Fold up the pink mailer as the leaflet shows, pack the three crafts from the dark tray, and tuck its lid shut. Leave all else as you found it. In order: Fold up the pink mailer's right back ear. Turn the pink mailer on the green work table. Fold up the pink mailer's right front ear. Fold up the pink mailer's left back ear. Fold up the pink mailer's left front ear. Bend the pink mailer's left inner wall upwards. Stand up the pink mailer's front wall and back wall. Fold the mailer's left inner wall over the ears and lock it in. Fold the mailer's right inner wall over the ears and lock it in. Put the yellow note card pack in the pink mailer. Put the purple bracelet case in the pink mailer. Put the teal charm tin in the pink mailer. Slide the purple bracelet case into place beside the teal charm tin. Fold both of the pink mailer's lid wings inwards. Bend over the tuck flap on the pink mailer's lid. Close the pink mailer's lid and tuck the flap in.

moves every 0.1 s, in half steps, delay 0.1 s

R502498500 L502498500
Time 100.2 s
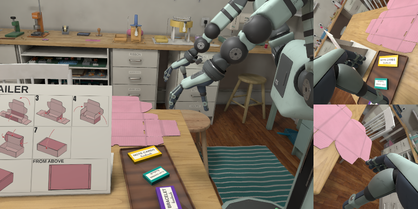C524 R530596542500600500402500520081t513490603i518589604m503590605r489590602e601493541 L531574427499600500598501480081t513510603i518411604m503410605r489410602e605482438

R502492498 L502494500
R502478498e498482500 L502480498e498482500
R502464498e496466500 L502464498e496464498
R502456500e494458501 L502456498e494456501
R502464500e494464501 L502464500e492460501
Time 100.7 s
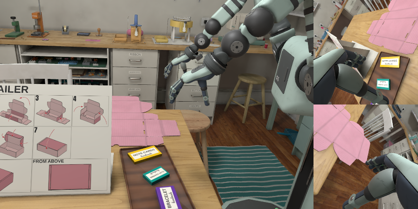C524 R530590541500600500402500519081t513490603i518589604m503590605r489590602e601489541 L530569427499600500598501481081t513510603i518411604m503410605r489410602e605479438

R502476500e494476501 L502476500e494474501
hold
hold
hold
R502496498
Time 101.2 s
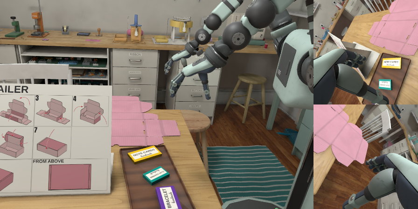C524 R530586542500600500402500519081t513490603i518589604m503590605r489590602e600484541 L530565427499600500598501481081t513510603i518411604m503410605r489410602e605473438

hold
B502498502
B508492508
B517482516
B527473525
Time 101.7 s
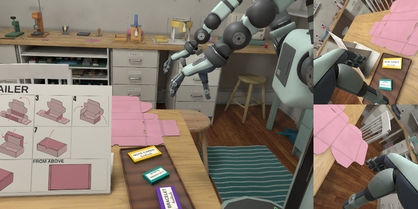C524 R528586541499600501402499518081t513490603i518589604m503590605r489590602e599484542 L530564427499600500598501482081t513510603i518411604m503410605r489410602e604473439

B535466532
B541461537
B545456541
B547455543
B546455543
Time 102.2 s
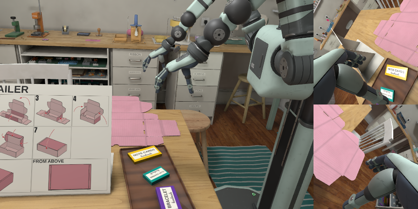C524 R501586549500600500400500505081t513490603i518589604m503590605r489590602e574484556 L518565436499600500600501495081t513510603i518411604m503410605r489410602e592473455

B544457541
B540461537
B534467532
B526475524
B518483516
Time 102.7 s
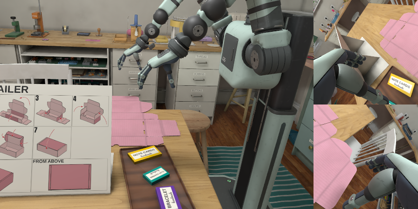C524 R473587553500600500400500492081t513490603i518589604m503590605r489590602e544483570 L505565443500600499600500508081t513510603i518411604m503410605r489410602e575473472

B509492508
hold
hold
hold
hold
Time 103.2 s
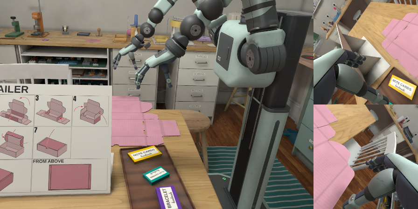C524 R470586552499600500401499489081t513490603i518589604m503590605r489590602e537483572 L504564442499600500599501511081t513510603i518411604m503410605r489410602e572473475

hold
hold
hold
hold
hold
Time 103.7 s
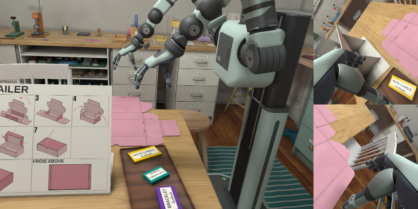C524 R469586552500600500401500489081t513490603i518589604m503590605r489590602e537484572 L504565443499600500599501511081t513510603i518411604m503410605r489410602e571473475

Li499500500m500511500r500504501
Li497500500m500533492r500524499
Li496500500m501547473r501550481
Li496500500m502538461r502549460
Lm502519467r502528457
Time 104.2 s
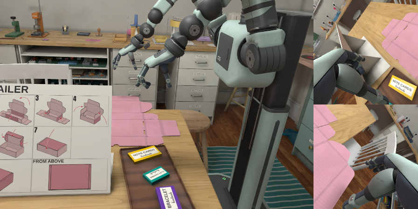C524 R469586552500600500401500489081t513490603i518589604m503590605r489590602e537484572 L503565443499600500599501511066t513510603i514411604m504453588r490450593e571473475

Lm501505483
hold
Lm500500498r500500497
hold
Ri499500500m500489500r500496501
Ri497500500m500467492r500476499
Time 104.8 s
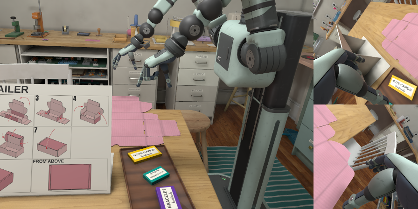C524 R469586552500600500401500489081t513490603i518589604m503590605r489590602e537484572 L504565443499600500599501511060t513511603i513412604m505463563r491466556e571473475

Ri496500500m501453473r501450481
Ri496500500m502462461r502451459
Rm502481467r503472456
Rm501495483
Rr500499492
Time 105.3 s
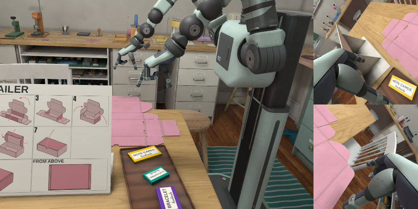C524 R469586552500600500401500489061t513490603i513589604m505538568r491534566e537484572 L504565443499600500599501511060t513511603i513412604m505463562r491466556e571473475

Rm500500498r500500497
L500500500
L496504502498504498500
L489514509493514495500
L480528520491524489500e467508487
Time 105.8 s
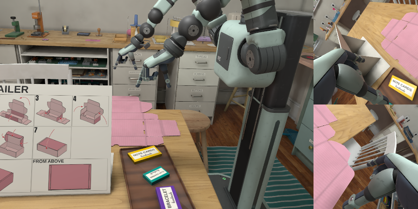C524 R469586552500600500401500489061t513489603i513589604m505537562r492533555e537484572 L503565443500600499600500508060t513511603i513412604m505463562r491466556e571473475

L469542531486534483500e454512478
L459552542486544481500e440520475
L451564557486554481500e427530472
R502500500 L446574573488560483500e421538469
L445578587491564485500e417548467
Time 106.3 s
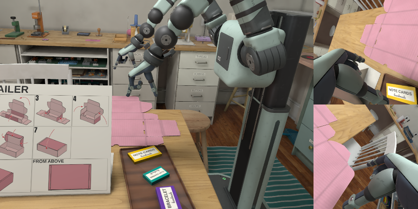C524 R469586552500600500401500489061t513489603i513589604m505537562r492533555e537484572 L492579454513598484594483472060t513511603i513412604m505463562r491466556e558478470

L447580603497566488500e415558465
L450576611503564492500e416568463
L452570617508560495500e420578461
L454558612512554499500e428584462
L457548604518546502500e437588463
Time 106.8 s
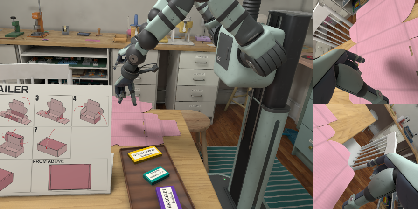C524 R469586552500600500401500489061t513489603i513589604m505537562r492533555e537484572 L478599482510597477562476425060t513511603i513412604m505463562r491466556e536494461

L460538590520538504500e445590467
L460530572520528504500e455588468
L462522551518520504500e465582471
L465520535518514504500e474576476
L472516523516508505500e482564479
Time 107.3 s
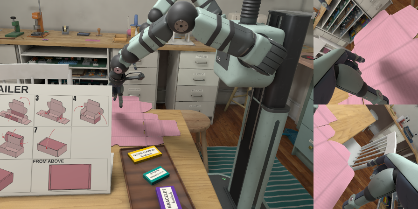C524 R469586552500600500401500489061t513489603i513589604m505537562r492533555e537483572 L466608502503600492539491408060t513511603i513412604m505463562r491466556e523516452

L477512512512504505500e486554483
L484508505508504503500e493538489
L492504501504502502500e496524496
hold
hold
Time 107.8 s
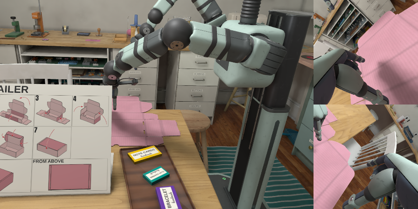C524 R469586552500600500401500489061t513489603i513589604m505537562r492533555e537483572 L461611504500600500535500406060t513511603i513412604m505463562r491466556e520527449

hold
hold
L504498498
L506498497
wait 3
R517512482500498502500t500503501i500492501 L502502500t500497501i500504501
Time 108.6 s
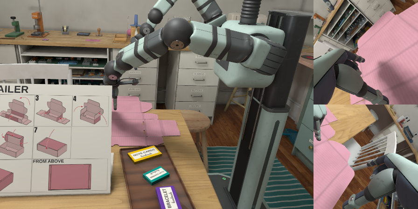C524 R469586552500600500401500489061t513489603i513589604m505537562r492533555e537484572 L461611504500600500535500406060t513511603i513412604m505463562r491466556e520527448

R533526467498496504500t500507501i500489497 L502506500t500493501i500507500
R541532458498494504500t500509499i500488492 L502510498t500491499i500509495
R541532458500494504500t500510494i500490488 L502508498t500490494i500509490
R541532458500494504500t500510489i500491490 L502508500t500490489i500508487
R541532458499494506500t500510488i501491495 L502510500t500490488i500508491
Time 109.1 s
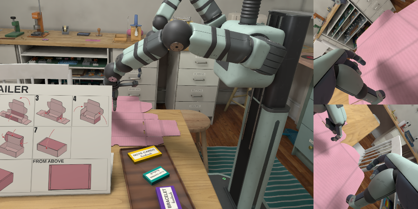C524 R478594543497600500401497485040t513501601i513571595m505537562r492533555e534485567 L461613504500600500535500406041t513498601i513426598m505463562r491466556e520528448

R541532460499494506500t500510491i501490498 L504510500t500490491i501509495
R541532460498494504500t501511496i501495500 L504508500t500489496i501510499
R539532458498494504500t501510499i501495500 L502508500t501490499i501505500
R539532458498494504500t500503499i501495498 L502508500t500496500i500505500
R539532458498494504500t500497500i500499500 L502508500i500503500
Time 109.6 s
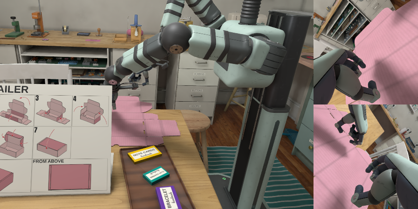C524 R488603532492600498402492480019t514517591i514560592m505537562r492533555e530489557 L461616504500600500535500406019t514483591i514438592m505463562r491466556e520530449

R541534460500494504500t500499500i500499500 L502510500
R541534460501494506500t500503500e485536439 L502510500t500499500
R539532460499494506500e478542456 L502510500t500500499i500501499r500500499
R541532460498494504500t500503499i500497499e473550466 L502508502t501497499i501504499m500500499r500500498
R541534460498494504500t501508498i501491497m500500498r500501498e471556466 L502508502t501499500i500499500m500501500r501500500
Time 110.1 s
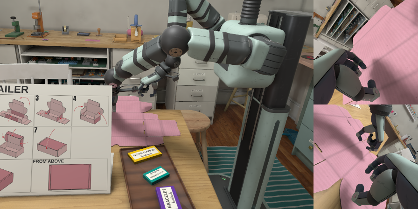C524 R498612522488599496404488474017t514518590i514558591m505537562r492533555e526497542 L461619504500600500535500406017t513482590i514442591m505463562r491466556e519532449

R541534460499494506500t501501500i500501500m500499500r500501500e474564460 L502508500t500497500i500502500r501500500
R539532460501494506500t500499501m500500501r500500501e478570460 L502510500t500499500i499498500m500500501r500500501
R539532460501494506500i499505502m500500501e482574459 L502510500i500499500
R537530463e489572461 L502508500
R524520478498498504500e494548474
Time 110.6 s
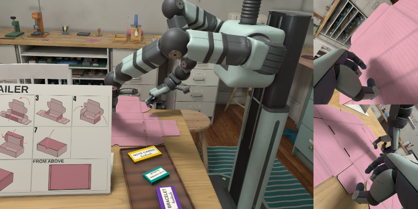C524 R508621511485599495406484469015t514520591i514558591m505537562r492534556e521514531 L461621504500600500535500406014t514480590i514442591m505463563r492466556e519534450

R509506493500498502500
hold
R502498502
hold
hold
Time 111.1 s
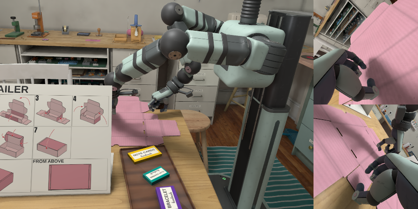C524 R510622509484599495407483468016t514520591i514559592m505537562r492534556e520520527 L461622504500600500535500406015t514480590i514441591m505463563r492466556e519535450

R504498502
R506498501
hold
hold
hold
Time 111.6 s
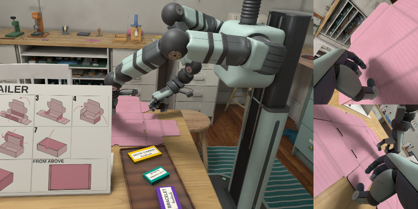C524 R510622509484599495407483468016t514520591i514559592m505537562r492534556e520520527 L461622504500600500535500406015t514480590i514441591m505463563r492466556e519535450

R502514500e487524511 L502528500
R504528498e477546516 L502556498
R502536498e474556522 L504556498
R502534500e476554524 L502532500
R502522500e485534517 L506526497i499499502
Re495510508 Lt500501502
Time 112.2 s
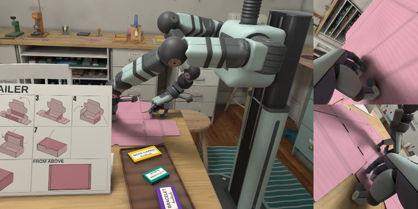C524 R511629508484599495407483468016t514520591i514559592m505537562r492534556e516531530 L461629504499600501535501407014t514479589i515442590m505463563r492466556e519541451

Li499499503
hold
Lt500502503i499498504
R490502501498504500500t501499501
R480500502498508500500 Lt500502503
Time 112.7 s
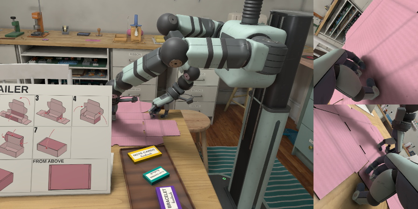C524 R511629508484599495407483468015t514520590i514559592m505537562r492534556e515531531 L461629504499600501535501406014t514480589i514442590m505463563r492466556e519542452

R474502500500506500500 Lt500502503i499497504
R474500498500502502500 Lt501502503
R482492500497494512500 Lt501502504i499496505
R488482499492486523500t500501501e508520475
R490470497492484521500t498502500 Li499495504
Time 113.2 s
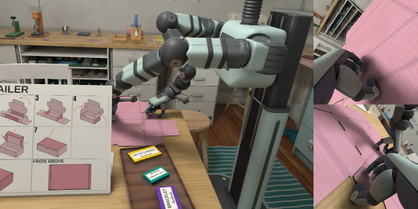C524 R506629508481598494407480470018t516517592i514559592m505537562r492534556e514530533 L460628504499600501536501407014t514480590i514443591m505463563r492466556e518542452

R488464495495488514500t498504499
R488476497t498505498 Li499494504
R492490499t497507497 Lt501503503
Rt498508497
Rt498508497
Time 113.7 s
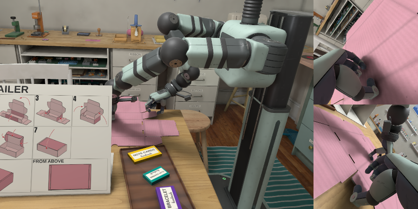C524 R505623507472595489412470463020t515515592i514559592m505537562r492534556e516530531 L460628504498600501536501407014t513479591i514442591m505463563r492466556e518542452

Rt498509497 Lt502504503i499494504
Rt498509497
Rt498509497 Lt502505503i499493504
Rt498509497
hold
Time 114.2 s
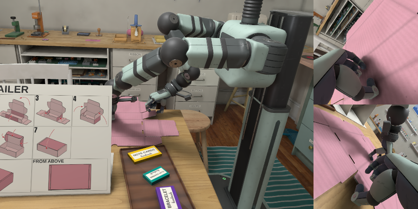C524 R505623507472595489412470463017t514518590i514559592m505537562r492534556e516530530 L460628504498600501536501407013t513479591i514442591m505463563r492466556e518542452

Rt499508499 L512528499498500496500t502506503
Lt503506503
R490500501 Lt503507503
R478482500498496504500 Li498493504
R464462499497494508500t499507500
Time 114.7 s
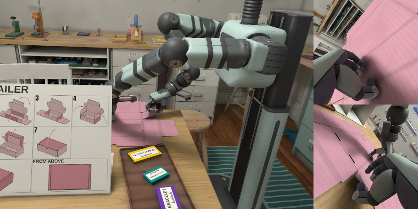C524 R505623507472595489412470463015t514520589i514559592m505537562r492534556e516530530 L459628504498600501536501407014t513479591i514441591m505463563r492466556e518542452

R449456496495492510500t499506500 Lt503506502
R441466495493494511500t499505501e515422531 L516530501i499496503
R435488496497498506500t499502503e519440512 Lt501499500i500502500m500500499r500500499
R433510492500500498500t500498504e509470511 Lt501495499i501505499m500500497r500500498
R439528491503504492500t500495504e488506527 Lt500491498i501508498r500500497
